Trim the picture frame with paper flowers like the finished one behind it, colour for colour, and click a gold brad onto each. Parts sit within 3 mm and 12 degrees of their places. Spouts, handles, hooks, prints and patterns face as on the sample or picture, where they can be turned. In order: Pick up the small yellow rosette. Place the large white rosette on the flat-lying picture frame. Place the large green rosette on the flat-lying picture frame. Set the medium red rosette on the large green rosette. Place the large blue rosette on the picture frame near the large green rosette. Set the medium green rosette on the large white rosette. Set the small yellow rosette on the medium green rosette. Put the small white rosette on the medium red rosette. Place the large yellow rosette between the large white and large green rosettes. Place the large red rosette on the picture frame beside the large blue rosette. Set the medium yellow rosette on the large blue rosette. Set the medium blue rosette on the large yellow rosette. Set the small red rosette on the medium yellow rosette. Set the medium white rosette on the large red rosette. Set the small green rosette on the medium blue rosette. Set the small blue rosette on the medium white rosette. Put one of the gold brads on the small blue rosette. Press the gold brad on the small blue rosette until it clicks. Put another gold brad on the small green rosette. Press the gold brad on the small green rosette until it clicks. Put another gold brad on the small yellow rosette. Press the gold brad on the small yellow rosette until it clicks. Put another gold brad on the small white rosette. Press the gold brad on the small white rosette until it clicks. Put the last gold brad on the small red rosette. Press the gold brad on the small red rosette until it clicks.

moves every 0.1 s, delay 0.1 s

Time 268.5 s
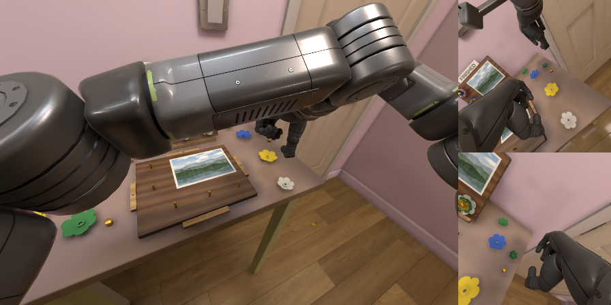C539 R547552376500600500459500591019t517523606i517571608m506543574r490540566l479539560e598531293 L533554326500600501524501403019t516477606i517429608m506456574r490460566l478461560e465523277 E488522

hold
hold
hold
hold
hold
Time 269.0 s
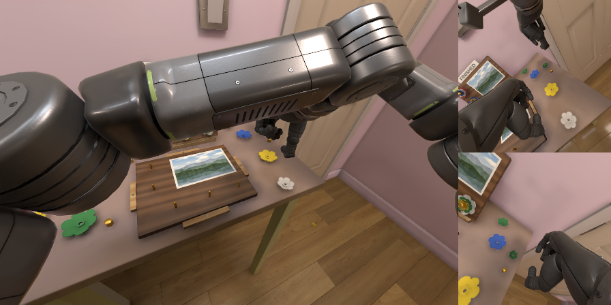C539 R547552376500600500459500591019t517523606i517571608m506543574r490540566l479539560e598531293 L533554325500600501524501403019t516477606i517429608m506456574r490460566l478461560e465523277 E488522

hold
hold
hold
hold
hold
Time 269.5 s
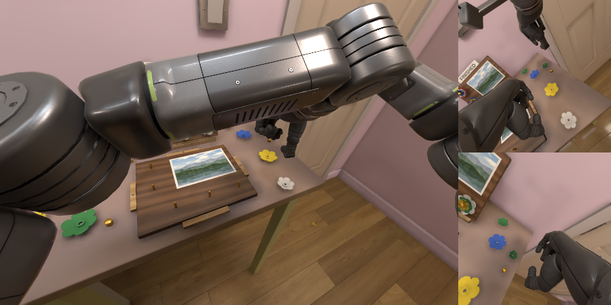C539 R547552376500600500459500591019t517523606i517571608m506543574r490540566l479539560e598531293 L533554325500600501524501403019t516477606i517429608m506456574r490460566l478461560e465523277 E488522

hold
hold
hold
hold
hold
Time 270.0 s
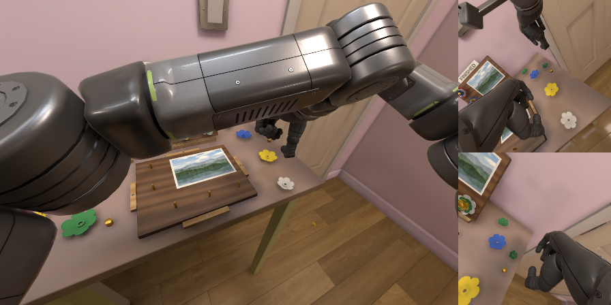C539 R547552376500600500459500591019t517523606i517571608m506543574r490540566l479539560e598531293 L533554325500600501524501403019t516477606i517429608m506456574r490460566l478461560e465523277 E488522

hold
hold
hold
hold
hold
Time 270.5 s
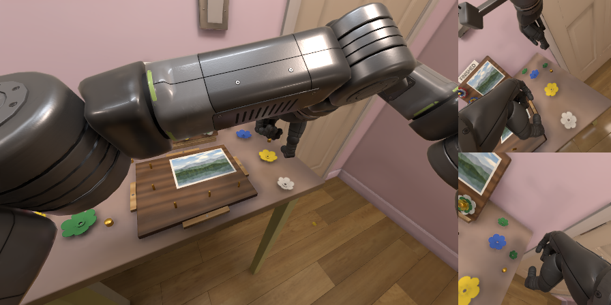C539 R547552376500600500459500591019t517523606i517571608m506543574r490540566l479539560e598531293 L533554325500600501524501403019t516477606i517429608m506456574r490460566l478461560e465523277 E488522

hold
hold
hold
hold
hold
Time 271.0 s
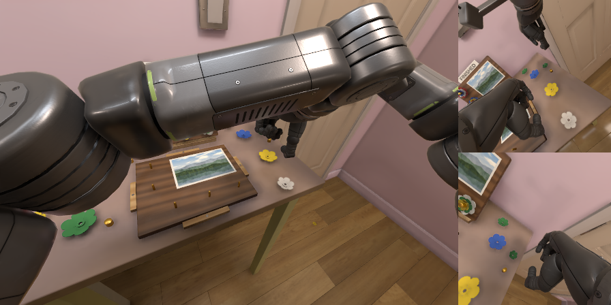C539 R547552376500600500459500591019t517523606i517571608m506543574r490540566l479539560e598531293 L533554325500600501524501403019t516477606i517429608m506456574r490460566l478461560e465523277 E488522

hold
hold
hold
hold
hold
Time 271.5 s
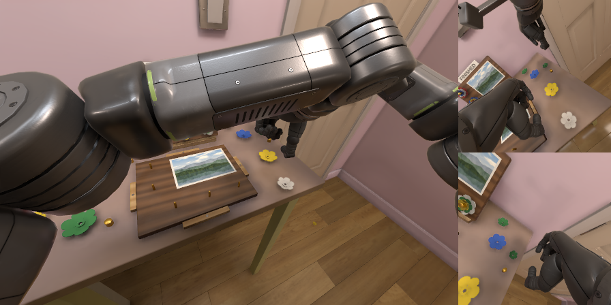C539 R547552376500600500459500591019t517523606i517571608m506543574r490540566l479539560e598531293 L533554325500600501524501403019t516477606i517429608m506456574r490460566l478461560e465523277 E488522

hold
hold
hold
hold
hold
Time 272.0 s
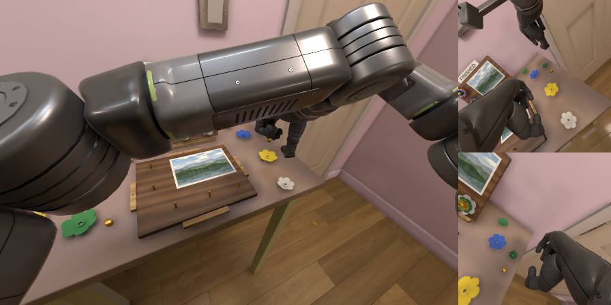C539 R547552376500600500459500591019t517523606i517571608m506543574r490540566l479539560e598531293 L533554325500600501524501403019t516477606i517429608m506456574r490460566l478461560e465523277 E488522

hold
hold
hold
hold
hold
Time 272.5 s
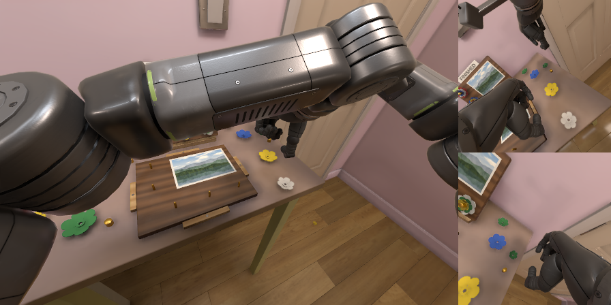C539 R547552376500600500459500591019t517523606i517571608m506543574r490540566l479539560e598531293 L533554325500600501524501403019t516477606i517429608m506456574r490460566l478461560e465523277 E488522

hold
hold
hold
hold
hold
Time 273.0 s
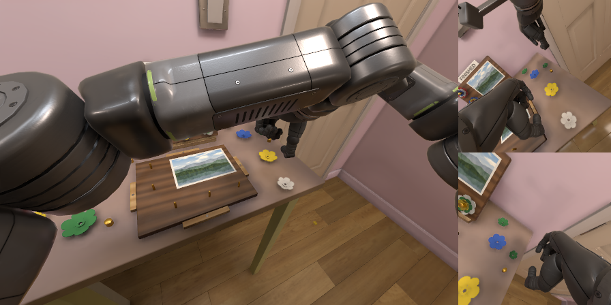C539 R547552376500600500459500591019t517523606i517571608m506543574r490540566l479539560e598531293 L533554325500600501524501403019t516477606i517429608m506456574r490460566l478461560e465523277 E488522

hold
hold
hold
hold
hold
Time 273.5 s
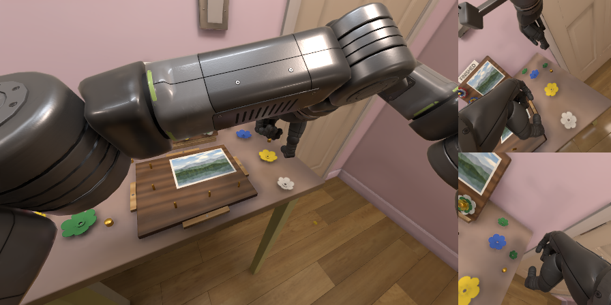C539 R547552376500600500459500591019t517523606i517571608m506543574r490540566l479539560e598531293 L533554325500600501524501403019t516477606i517429608m506456574r490460566l478461560e465523277 E488522

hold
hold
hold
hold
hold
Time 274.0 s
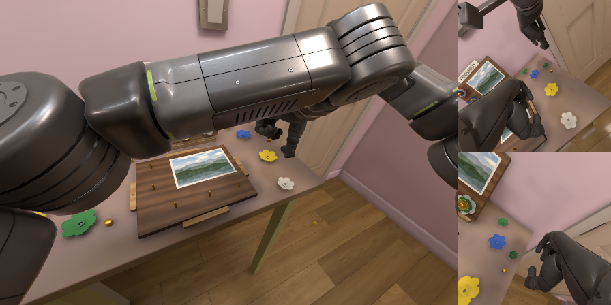C539 R547552376500600500459500591019t517523606i517571608m506543574r490540566l479539560e598531293 L533554325500600501524501403019t516477606i517429608m506456574r490460566l478461560e465523277 E488522

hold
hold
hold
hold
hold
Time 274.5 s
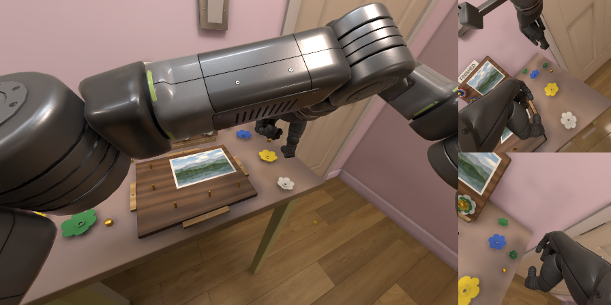C539 R547552376500600500459500591019t517523606i517571608m506543574r490540566l479539560e598531293 L533554325500600501524501403019t516477606i517429608m506456574r490460566l478461560e465523277 E488522

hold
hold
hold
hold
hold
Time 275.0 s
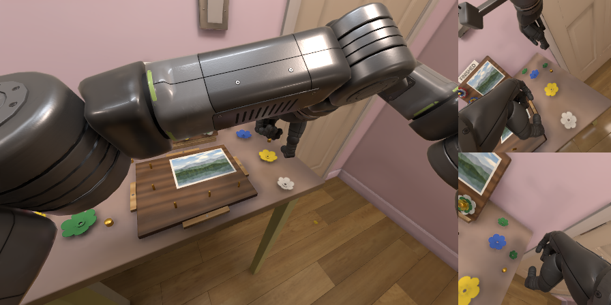C539 R547552376500600500459500591019t517523606i517571608m506543574r490540566l479539560e598531293 L533554325500600501524501403019t516477606i517429608m506456574r490460566l478461560e465523277 E488522

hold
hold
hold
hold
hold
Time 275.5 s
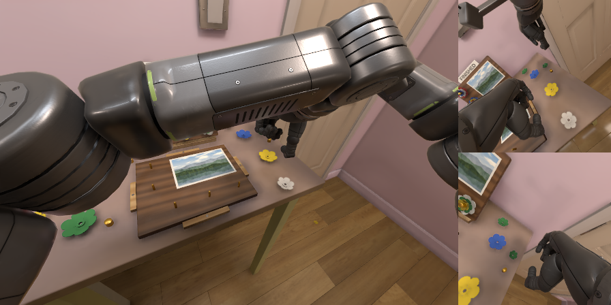C539 R547552376500600500459500591019t517523606i517571608m506543574r490540566l479539560e598531293 L533554325500600501524501403019t516477606i517429608m506456574r490460566l478461560e465523277 E488522

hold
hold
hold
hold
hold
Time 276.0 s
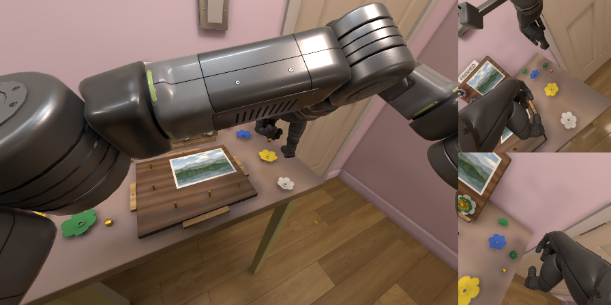C539 R547552376500600500459500591019t517523606i517571608m506543574r490540566l479539560e598531293 L533554325500600501524501403019t516477606i517429608m506456574r490460566l478461560e465523277 E488522

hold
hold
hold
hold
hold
